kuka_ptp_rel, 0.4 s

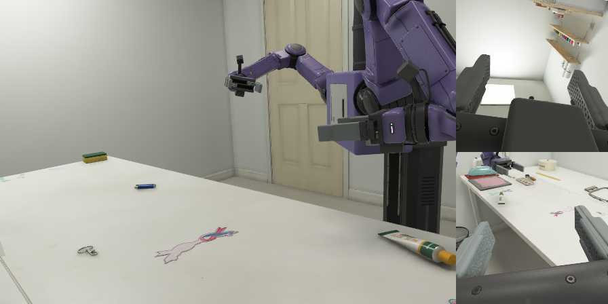R joints 149 47 32 113 57 -66 75, 433 -49 1039, -12 99 -8, 96 14 23, 94. L joints 161 27 -84 114 135 -152 91, 277 519 956, 82 -56 -9, 56 83 0, 94. Torso joints 569. Camera 452 1173 1055, 4 -98 -20, -100 -3 -7

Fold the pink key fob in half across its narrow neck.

R: PTP_REL {A1 0.20, A2 0.04, A3 0.00, A4 0.13, A5 -0.02, A6 0.08, A7 0.05}
L: PTP_REL {A1 -11.06, A2 -5.44, A3 6.70, A4 -3.16, A5 -4.47, A6 8.06, A7 -26.16}
